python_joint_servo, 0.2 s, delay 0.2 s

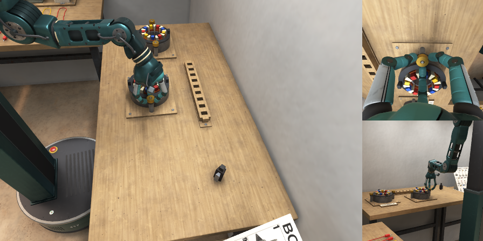R joints 18 11 84 -15 -57 -157, 480 -154 84, 0 0 -100, -80 61 0, 29, tips 0 -22 153, 20 12 152, -20 12 152. Torso joints 844. Base. Camera 387 -712 665, 22 58 -78, 95 -30 5
arm.servo_j([0.310, 0.189, 1.461, -0.259, -0.999, -2.735])
arm.gripper.move(0.029)
arm.move_thumb(0.000, -0.022, 0.153)
arm.move_index(0.020, 0.012, 0.152)
arm.move_middle(-0.020, 0.012, 0.152)
torso.move(0.844)
base.move(0.000, 0.000, 0.000)

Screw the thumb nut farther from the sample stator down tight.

arm.servo_j([0.261, 0.218, 1.418, -0.472, -1.110, -2.363])
arm.gripper.move(0.008)
arm.move_thumb(0.000, -0.009, 0.147)
arm.move_index(0.004, 0.003, 0.145)
arm.move_middle(-0.004, 0.003, 0.145)
